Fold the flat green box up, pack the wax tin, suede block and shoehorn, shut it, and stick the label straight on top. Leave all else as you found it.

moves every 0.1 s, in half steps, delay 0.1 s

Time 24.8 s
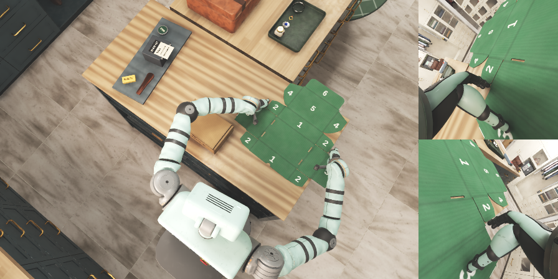C574 R634859323508599491537505593080t512491603i518585606m503588605e607825235 L553859390490599506416495446081t513509604i518420606m503412605e469789361

R503498459 L502498457
hold
R498496496 L498500495
L497500499498500501500i501500500
Li500499499
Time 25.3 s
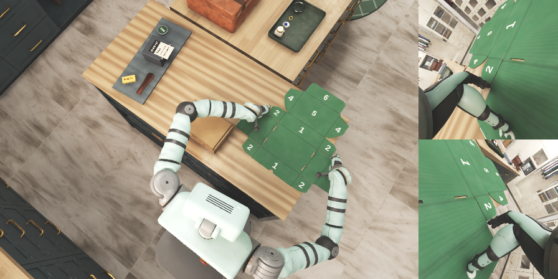C574 R635859316508599491536506593080t512491603i518587605m503589605e608826227 L554859383490599506416495446080t513509604i518422607m503412605e469788361

hold
Li500498499
Li500501501
hold
hold
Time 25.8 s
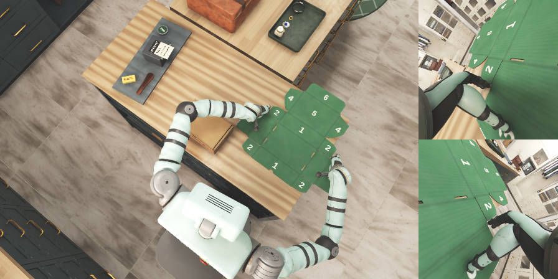C574 R635859316508599491537506593080t512491603i518587605m503589605e608825228 L554859383490599506416494446080t513509604i518421607m503412605e469788361

Li500499499
R502480499 L496484502i500498499
R507452501500498500500 L497458508i500497499
R506438504501490502500 L499442507499508498500i500493499
R501444506503478503500 L503442503498522496500i500493499
